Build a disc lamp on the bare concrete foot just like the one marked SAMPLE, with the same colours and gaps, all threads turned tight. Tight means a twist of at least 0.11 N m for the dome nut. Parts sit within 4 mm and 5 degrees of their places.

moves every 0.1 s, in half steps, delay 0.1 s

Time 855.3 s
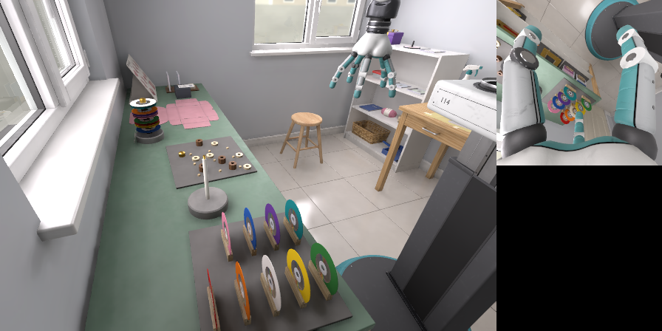C533 R588554446500600500510500401158t500410647i585472647m553573647r447573647l415472647e647426396

hold
Ri502499499l498499499
Ri510497495l490497495
Ri519494489l481494489
Ri518494489l482494489
Ri516495489l484495489
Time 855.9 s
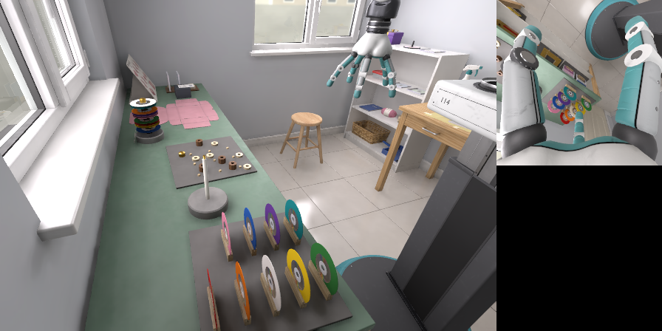C533 R588554446500600500510500401158t500410647i598468640m553573647r447573647l402468640e647426396

Ri512496491l488496491
hold
hold
Rt500496498i504499496m499499500r501499500l496499496
Rt500498498m497496501r503496501
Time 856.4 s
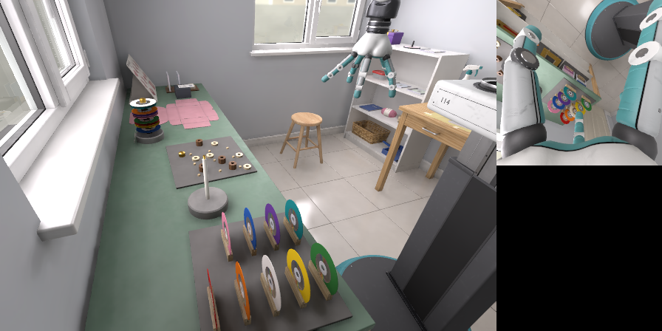C533 R588554446500600500510500401158t500410647i612463630m553573647r447573647l388463630e647426396

Rt500514505i504499495m491487505r509487505l496499495
Rt500524507i503499496m491487504r509487504l497499496
Rt500524507i503499497m491487504r509487504l497499497
Rt500524504i504498495m493491502r507491502l496498495
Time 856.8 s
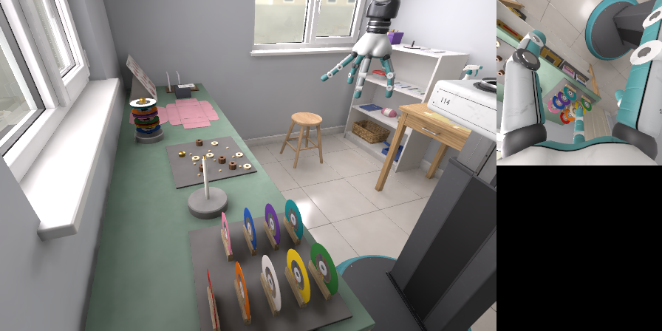C533 R588554446500600500510500401140t500421650i615463627m546563650r454563650l385463627e647426396

Rt500525502m494493501r506493501
Rt500525500m496495500r504495500
Rt500525497i504499496m497496499r503496499l496499496
Rt500524496m497496499r503496499
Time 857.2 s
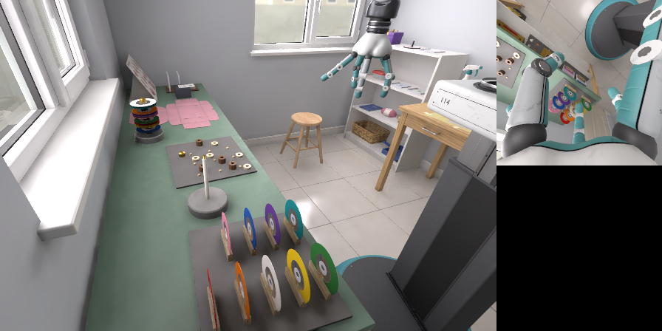C533 R588554446500600500510500401102t500453654i615462626m538553652r462553652l385462626e647426396

Rt500521495i503499496m497496499r503496499l497499496
Rt500519495i501500499m497496499r503496499l499500499
Rt500518494i501500499m497496499r503496499l499500499
Rt500517494m497496499r503496499
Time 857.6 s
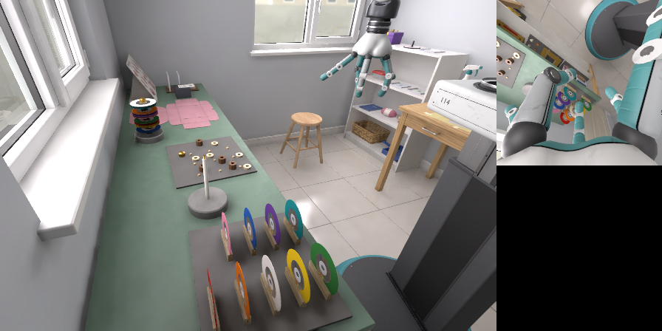C533 R588554446500600500510500401075t500481649i617462625m534548651r466548651l383462625e647426396

Rt500514494i501500499m497496499r503496499l499500499 B501496501
Rm497496498r503496498 B504489503
Rm498496498r502496498 B506482505
Rm498496498r502496498 B509474506
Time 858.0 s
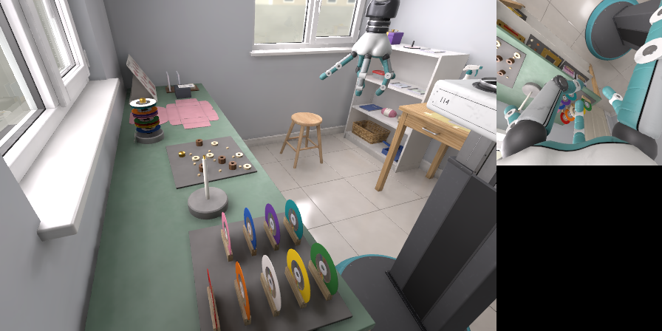C533 R587554447500600500511500401055t500500642i618462624m531543649r469543649l382462624e647426397

Rm498497498r502497498 B511467508
B514460510
B516454512
B518449513
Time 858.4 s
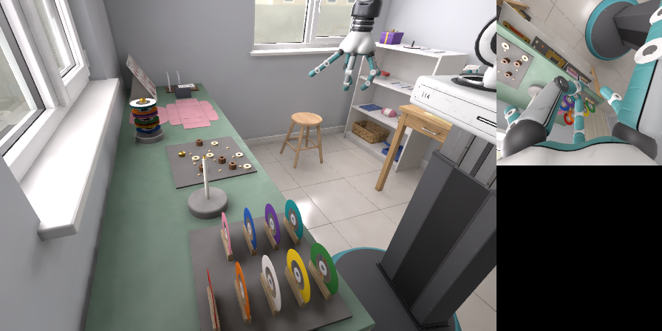C533 R580554459500600500513500401048t500501641i618462624m528538647r472538647l382462624e640426410

R498500502 B519444514
B521440515
B522437516
B523434517
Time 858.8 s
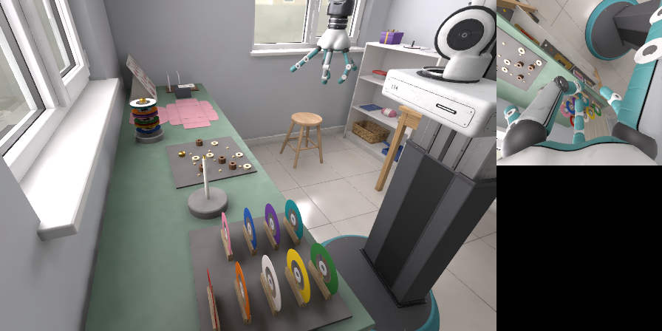C533 R566554477500600500517500401048t500501641i618462624m528538647r472538647l382462624e629426431

B524432518
B524432518
B524432517
B523433517
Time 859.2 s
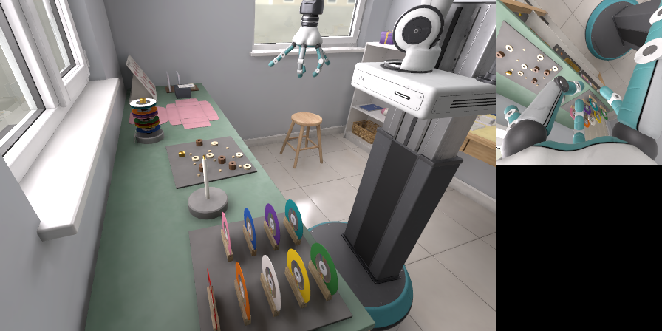C533 R549554500500600500522500402048t500501641i618462624m528538647r472538647l382462624e614426457

B522435517
B521439516
B520442515
B519446514
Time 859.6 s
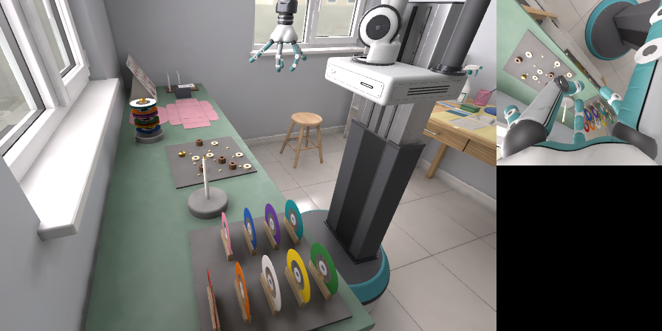C533 R531554521500600500527500404048t500501641i618462624m528538647r472538647l382462624e598426481

B517451512
B515457511
B513464509
B510470507
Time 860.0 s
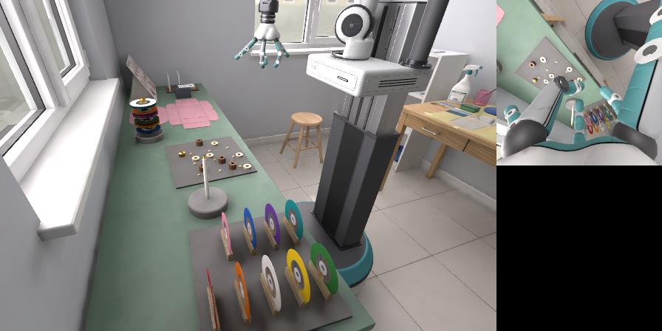C533 R516554536500600500531500405048t500501641i618462624m528538647r472538647l382462624e585426499

B508477506
B505485504
B502493502
hold
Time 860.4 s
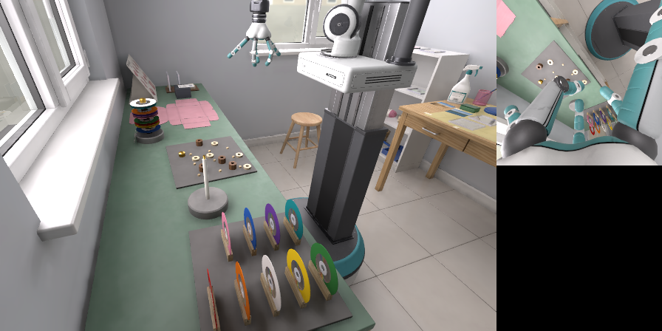C533 R509554543500600500532500405048t500501641i618462624m528538647r472538647l382462624e579426507

hold
hold
hold
hold
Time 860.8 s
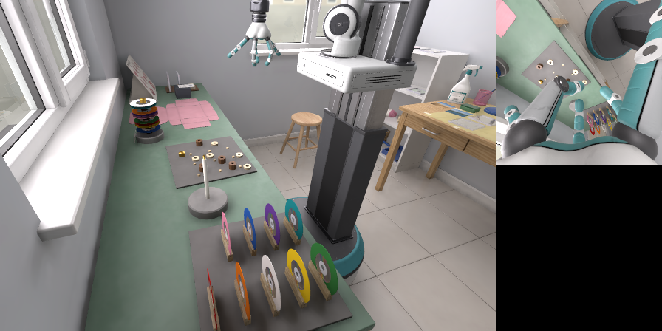C533 R509554543500600500532500405048t500501641i618462624m528538647r472538647l382462624e578426507

R500504502
R500512500e500514500
R500524500e502528500
R500536500e502538498
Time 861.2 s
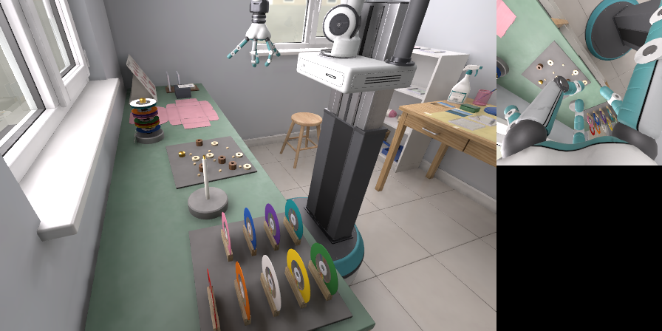C533 R509556543500600500532500405048t500501641i618462624m528538647r472538647l382462624e578427508

R500544500e498542502
R502554500e492544505
R500550502e494542503
R500542502e498542500
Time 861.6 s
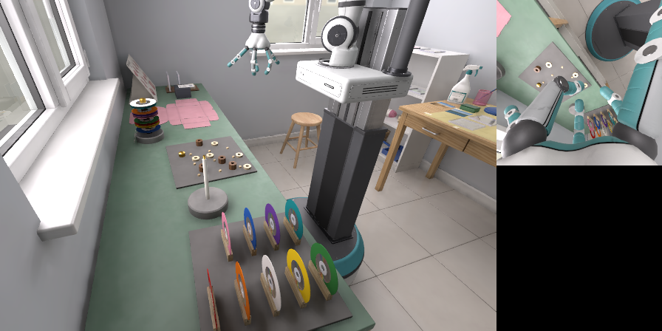C533 R509565543500600500532500405048t500501641i618462624m528538647r472538647l382462624e577436508

R500540500e502542500
R502542500e502542500
R500542500e500542500
R500538500e502542500
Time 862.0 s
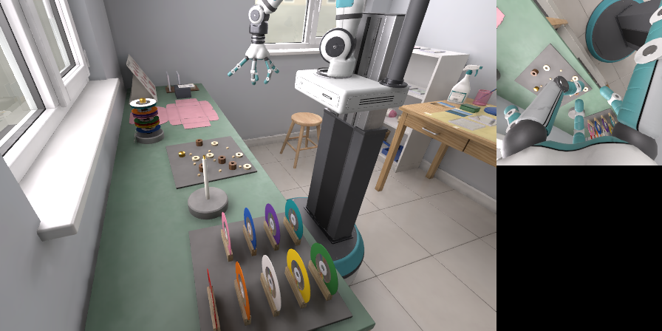C533 R509575543500600500532500405048t500501641i618462624m528538647r472538647l382462624e577445508

R500538500e502542500
R500540502e502542500
R500542502e500542500
R500542500e500542500
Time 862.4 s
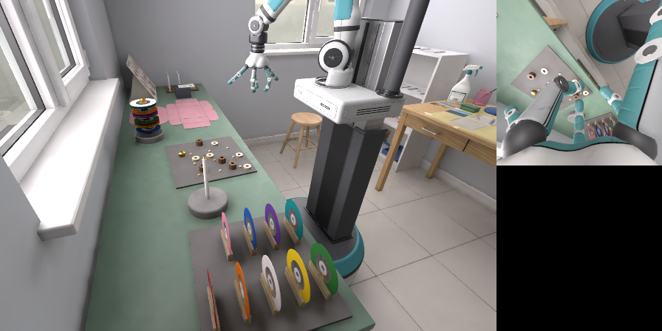C533 R509584543500600500532500405048t500501641i618462624m528538647r472538647l382462624e577454508

R502542500e500542500
R502540500e502542500
R500538500e502542500
R500534500e504542498
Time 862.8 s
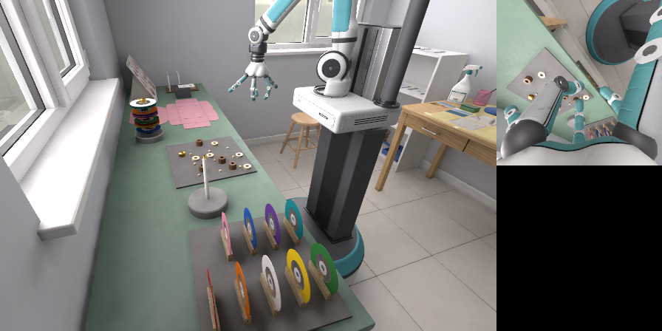C533 R509593543500600500532500405048t500501641i618462624m528538647r472538647l382462624e577463508

R500526502e508538495
R500514502e506522497
hold
hold
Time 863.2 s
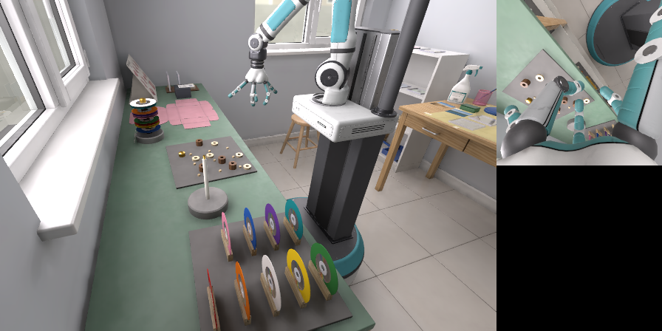C533 R509598543500600500532500405048t500501641i618462624m528538647r472538647l382462624e579471507

hold
hold
R496502500500502500500t500498501i497501503m498497501r502497501l503501503
R476516496496510502500t500473505i495502505m491488500r509488500l505502505
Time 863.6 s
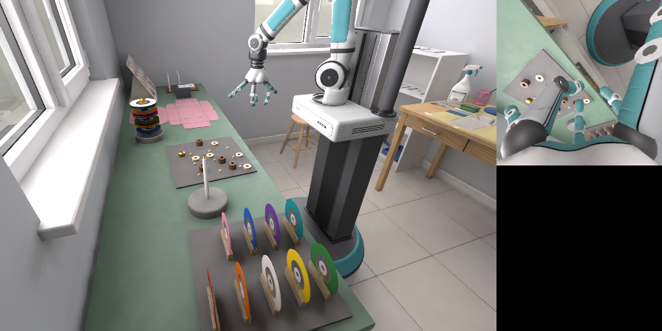C533 R509598543500600500532500405048t500501641i618462624m528538647r472538647l382462624e578470508

R451532492494520505500t500468506m493491500r507491500
R429546492492530505500t500476503
R419554489490534505500t500486501i499500501l501500501
R415556490488536505500
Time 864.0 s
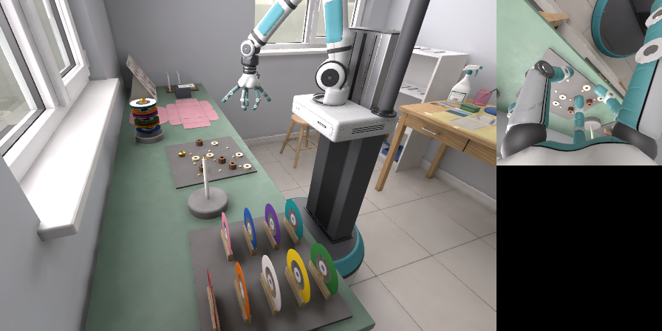C533 R497606541497600496516496401052t500471646i613464628m521529647r479529647l387464628e568472512

R415556490486536505500r500499500
R417556489487536507500m500499500
R417556489488536505500
R417554487488536505500
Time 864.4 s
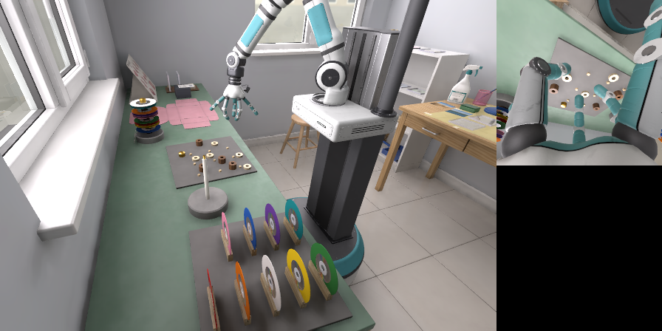C533 R479619539492599488490487401054t500465647i613463629m521529647r479528647l387463629e548478520

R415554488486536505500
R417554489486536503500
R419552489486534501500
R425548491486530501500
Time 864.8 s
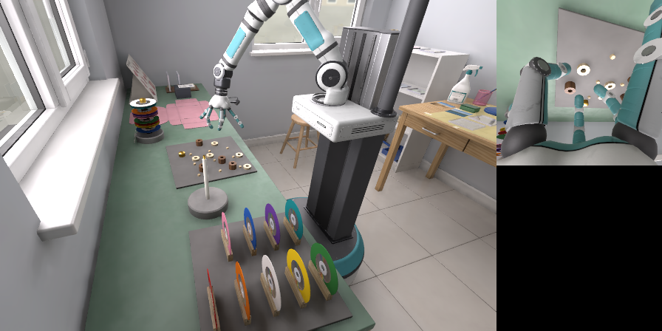C533 R460631536487597481464478409054t500465647i613463629m521528647r479528647l387463629e531489525

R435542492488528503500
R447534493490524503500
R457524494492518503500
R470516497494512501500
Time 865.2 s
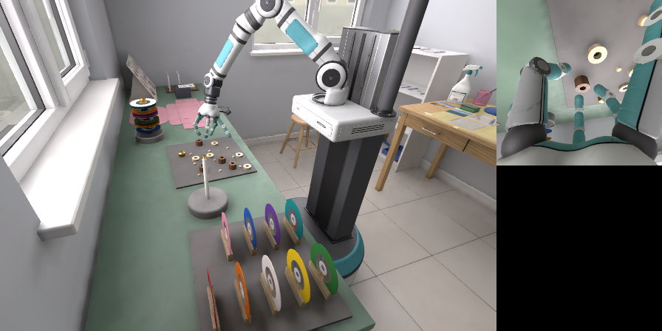C533 R447640534483596476448471420054t500465647i613463629m521528647r479528647l387463629e520500527

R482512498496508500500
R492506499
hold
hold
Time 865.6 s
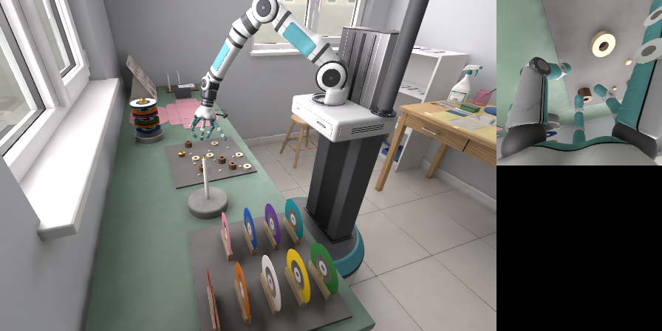C533 R443642534482595475444469423054t500465647i613463629m521528647r479528647l387463629e516504528

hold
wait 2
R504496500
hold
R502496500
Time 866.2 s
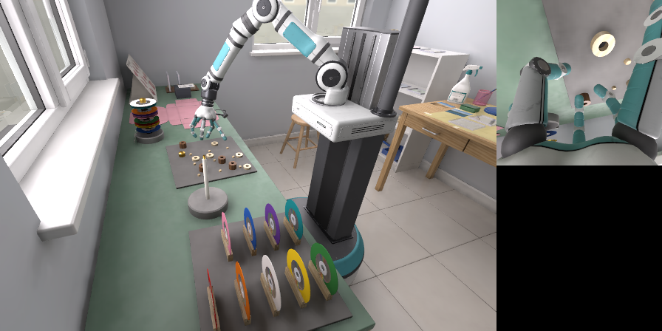C533 R443642534482595475444469423054t500465647i613463629m521528647r479528647l387463629e517504528

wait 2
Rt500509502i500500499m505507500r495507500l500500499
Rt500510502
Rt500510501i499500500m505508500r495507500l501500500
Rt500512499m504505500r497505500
